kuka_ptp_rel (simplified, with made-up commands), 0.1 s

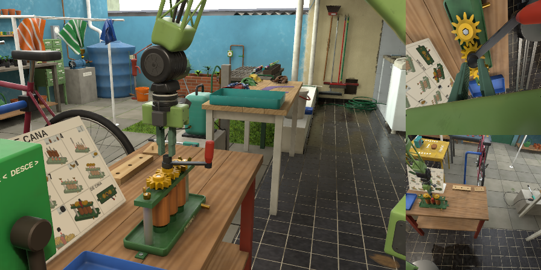R joints -18 40 117 0 22 86, 726 214 200, 0 0 -100, -93 -37 0, 19. Torso joints 775. Base. Camera 59 792 524, 65 -70 -29, -73 -68 0

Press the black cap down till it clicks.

PTP_REL {A1 0.22, A2 -0.41, A3 -0.13, A4 0.05, A5 0.57, A6 -0.54}
GRIP(5.4)
